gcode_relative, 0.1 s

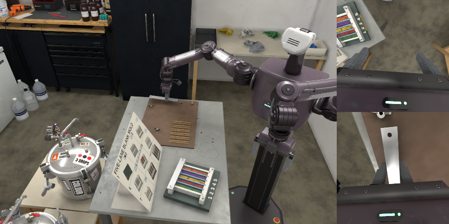R 84 -751 46, 1 0 -100, 88 47 0, 28. L 511 122 404, 0 0 -100, 0 100 0, 110. Base. Camera 1259 277 1162, -59 -51 -62, -65 76 -1

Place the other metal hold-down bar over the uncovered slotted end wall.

T1 G91 G1 X1.7 Y2.8 Z1.6 A0.2 B-0.1 C0.5 S0.0
